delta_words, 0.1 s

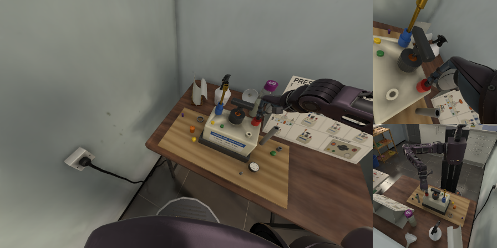R 293 381 332, 0 100 1, -14 -1 99, 0, tips 14 39 103, 21 42 106, 5 39 104, -9 36 48, -19 35 44. Base. Camera 602, 0 80 60, 100 0 0

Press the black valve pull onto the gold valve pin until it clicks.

R down 12 tipnear 1t500508496i497494498m499496498r500500500l500500500
